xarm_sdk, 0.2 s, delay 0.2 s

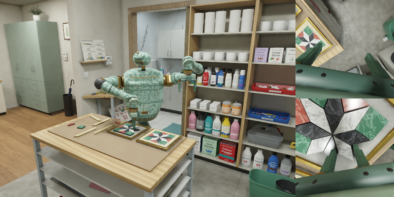R 418 -121 924, 0 0 -100, -100 -6 0, 43. L 482 285 1218, 0 0 -100, 0 100 0, 110. Base. Camera 1949 -208 1555, -96 13 -26, 13 99 0
right.set_servo_cartesian([418.5, -120.7, 924.0, -180.0, 0.0, -86.4])
right.set_gripper_position(332)
left.set_servo_cartesian([481.5, 285.4, 1218.2, 179.7, 0.0, 180.0])
left.set_gripper_position(850)
base.move(0.0, 0.0, 0.0)

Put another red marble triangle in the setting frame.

right.set_servo_cartesian([419.1, -120.6, 927.9, -179.9, -0.1, -86.4])
right.set_gripper_position(371)
